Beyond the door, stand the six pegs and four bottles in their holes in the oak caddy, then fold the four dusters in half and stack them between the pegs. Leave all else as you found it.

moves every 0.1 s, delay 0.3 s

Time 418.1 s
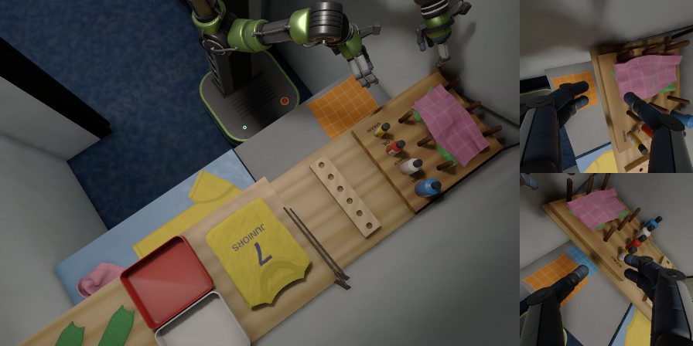C579 R567725364563564457490452413051t500466645i512533647m488533647e462728398 L611725380536592483529472408050t500534646i512467646m488467647e541729460

R488550514497491510500 L482550524499497504500
R491551514499492511500 L486552520502498506500
R492553514502494513500 L489554517505498509500
R494554515504495514500 L492555515507498510500
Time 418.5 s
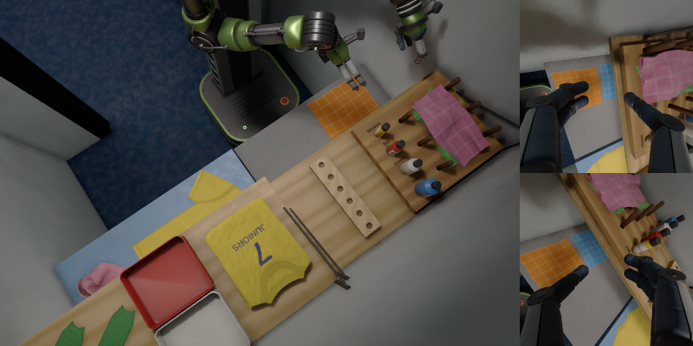C579 R563741369562568460506445417051t500466645i512533647m488533647e455729401 L604741390535591479532468411050t500534646i512467646m488467647e527729477

R494555515504496514500 L492556514508498511500
R495554515504496514500 L492555513508498511500
R495546513504497512500 L493547512507498510500
R496536511503498509500 L495536509505498508500
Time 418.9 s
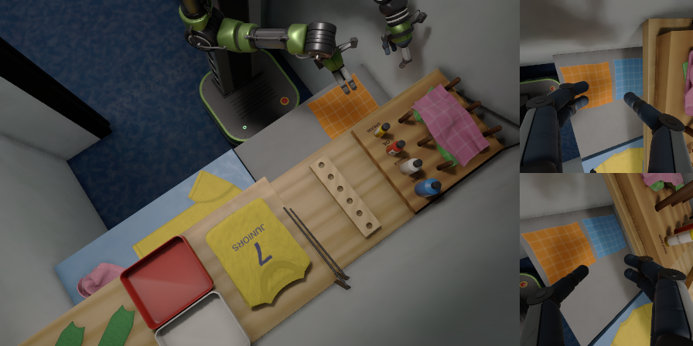C579 R560759373554577466520450416051t500466645i512533647m488533647e454729402 L601759395525596486538477410050t500534646i512467646m488467647e523728481

R497521507 L496522506503499505500
R498510503501499503500
R498503501
hold
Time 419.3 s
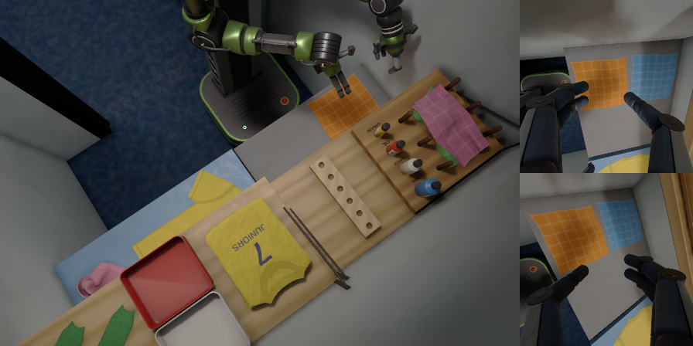C579 R559773377545584470528455415051t500466645i512533647m488533647e456729402 L599773398516599493541487410050t500534646i512467646m488467647e523728480

hold
hold
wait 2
R500499500 L500500500
hold
